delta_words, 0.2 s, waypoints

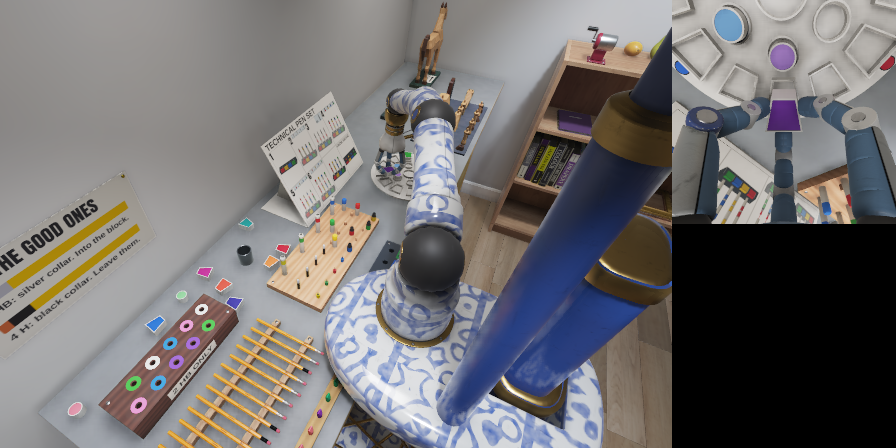R 194 752 1036, -1 100 1, -9 1 -100, 27, tips 0 -22 146, 19 11 146, -18 10 146. Base. Camera 822, 1 70 71, 100 -2 0

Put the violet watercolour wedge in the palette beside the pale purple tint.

R left 3 down 5 near 2 tipaway 0 close 14t500506498i493494496m506495497 B500500500
